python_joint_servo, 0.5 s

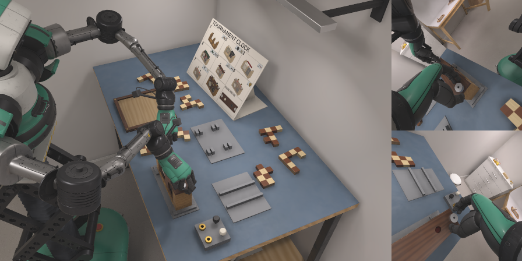R joints 95 33 -109 102 53 -87 117, 513 -131 138, -1 0 -100, 76 -65 -1, 35, tips 15 22 124, 23 72 126, 7 72 126, -10 42 59, -22 40 54. L joints 91 42 -105 96 116 -48 -52, 449 51 138, 0 1 -100, 4 100 1, 35, tips 15 -21 124, 24 -71 125, 6 -71 125, -10 -41 60, -22 -41 55. Torso joints 319. Base. Camera 520 -858 1096, 4 71 -70, 100 -5 0
right.servo_j([1.654, 0.569, -1.910, 1.775, 0.931, -1.511, 2.035])
right.gripper.move(0.035)
right.move_thumb(0.015, 0.022, 0.124)
right.move_index(0.023, 0.072, 0.126)
right.move_middle(0.007, 0.072, 0.126)
right.move_ring(-0.010, 0.042, 0.059)
right.move_little(-0.022, 0.040, 0.054)
left.servo_j([1.589, 0.726, -1.824, 1.673, 2.023, -0.837, -0.912])
left.gripper.move(0.035)
left.move_thumb(0.015, -0.021, 0.124)
left.move_index(0.024, -0.071, 0.125)
left.move_middle(0.006, -0.071, 0.125)
left.move_ring(-0.010, -0.041, 0.060)
left.move_little(-0.022, -0.041, 0.055)
torso.move(0.319)
base.move(0.000, 0.000, 0.000)

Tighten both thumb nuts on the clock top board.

right.servo_j([1.725, 0.786, -2.000, 1.917, 0.826, -1.019, 1.447])
right.gripper.move(0.036)
right.move_middle(0.007, 0.072, 0.125)
right.move_ring(-0.010, 0.042, 0.064)
right.move_little(-0.021, 0.039, 0.060)
left.servo_j([1.740, 0.796, -2.016, 1.964, 1.253, -0.597, 0.398])
left.move_middle(0.006, -0.072, 0.125)
left.move_ring(-0.010, -0.040, 0.065)
left.move_little(-0.022, -0.040, 0.058)
